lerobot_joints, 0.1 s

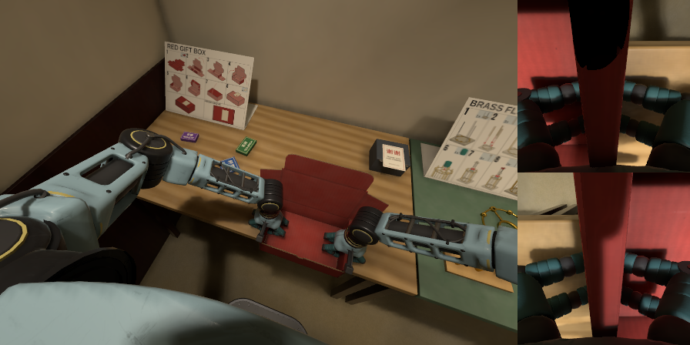R joints 73 31 -123 91 69 -50 -18, 395 -150 759, 0 0 -100, -1 100 0, 6, tips 19 -11 107, 19 12 107, -19 12 106, -19 -11 107. L joints 62 25 -110 87 63 -59 -17, 395 91 756, 0 0 -100, 1 100 0, 4, tips 19 10 107, 19 -10 106, -19 -10 106, -19 10 106. Torso joints 782. Base. Head 20 54. Camera 120 23 1472, 55 20 -81, 34 -94 0
{"right_j1.pos": 72.9, "right_j2.pos": 30.8, "right_j3.pos": -123.2, "right_j4.pos": 91.5, "right_j5.pos": 69.4, "right_j6.pos": -50.2, "right_j7.pos": -17.6, "right_grip.pos": 6, "right_thumb_x.pos": 18.7, "right_thumb_y.pos": -10.9, "right_thumb_z.pos": 107.3, "right_index_x.pos": 18.6, "right_index_y.pos": 11.6, "right_index_z.pos": 107.1, "right_middle_x.pos": -18.6, "right_middle_y.pos": 12.2, "right_middle_z.pos": 106.3, "right_ring_x.pos": -18.6, "right_ring_y.pos": -10.8, "right_ring_z.pos": 107.3, "left_j1.pos": 62.4, "left_j2.pos": 25.4, "left_j3.pos": -109.7, "left_j4.pos": 86.5, "left_j5.pos": 63.1, "left_j6.pos": -59.1, "left_j7.pos": -17.4, "left_grip.pos": 3, "left_thumb_x.pos": 18.6, "left_thumb_y.pos": 9.7, "left_thumb_z.pos": 106.5, "left_index_x.pos": 18.6, "left_index_y.pos": -10.2, "left_index_z.pos": 106.2, "left_middle_x.pos": -18.6, "left_middle_y.pos": -10.0, "left_middle_z.pos": 105.9, "left_ring_x.pos": -18.6, "left_ring_y.pos": 10.0, "left_ring_z.pos": 106.0, "t1.pos": 782.0, "forward.pos": 0.0, "left.pos": 0.0, "turn_left.pos": 0.0, "pan.pos": 20.0, "tilt.pos": 54.4}

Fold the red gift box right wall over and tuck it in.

{"right_j1.pos": 71.4, "right_j2.pos": 30.0, "right_j3.pos": -123.2, "right_j4.pos": 89.2, "right_j5.pos": 69.3, "right_j6.pos": -48.9, "right_j7.pos": -18.5, "right_grip.pos": 2, "right_thumb_x.pos": 18.7, "right_thumb_y.pos": -8.9, "right_thumb_z.pos": 107.3, "right_index_x.pos": 18.6, "right_index_y.pos": 9.4, "right_index_z.pos": 105.9, "right_middle_x.pos": -18.6, "right_middle_y.pos": 11.4, "right_middle_z.pos": 106.0, "right_ring_x.pos": -18.6, "right_ring_y.pos": -8.3, "right_ring_z.pos": 105.6, "left_j1.pos": 61.7, "left_j2.pos": 24.9, "left_j3.pos": -110.1, "left_j4.pos": 85.0, "left_j5.pos": 63.1, "left_j6.pos": -58.3, "left_j7.pos": -18.4, "left_grip.pos": 0, "left_thumb_x.pos": 18.6, "left_thumb_y.pos": 5.1, "left_thumb_z.pos": 103.3, "left_index_x.pos": 18.6, "left_index_y.pos": -2.4, "left_index_z.pos": 100.5, "left_middle_x.pos": -18.6, "left_middle_y.pos": -2.9, "left_middle_z.pos": 100.7, "left_ring_x.pos": -18.6, "left_ring_y.pos": 1.7, "left_ring_z.pos": 100.5, "t1.pos": 781.6, "forward.pos": 0.0, "left.pos": 0.0, "turn_left.pos": 0.0, "pan.pos": 20.0, "tilt.pos": 54.4}
